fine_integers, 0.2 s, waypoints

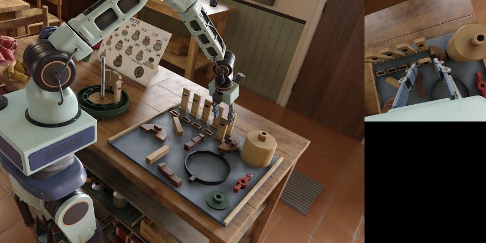R 617 -237 149, 37 1 -93, 1 -100 0, 54. Base. Camera -375 -702 830, 69 45 -56, 63 -77 15
61687,-23695,14903,-30794,-173,-5951,5372,0,0,0

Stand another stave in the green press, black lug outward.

62224,-23735,13503,-30892,-61,-5944,5372,-20,-13,2
